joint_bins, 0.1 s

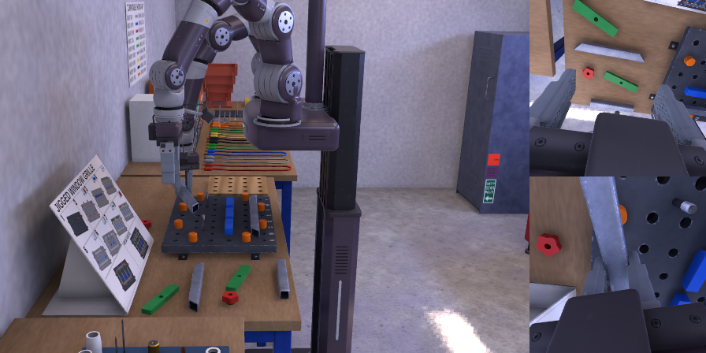R joints -35 24 69 68 -1 19 108, 339 8 112, 0 -1 -100, -95 -32 0, 25. L joints 43 11 36 97 0 37 -43, 323 434 300, 0 0 -100, 0 -100 0, 94. Torso joints 877. Base. Camera 161 1751 692, -4 -96 -29, -100 4 2

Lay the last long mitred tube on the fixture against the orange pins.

122 132 132 119 129 129 152 0 128 130 125 130 128 127 128 255 128 128 128 128
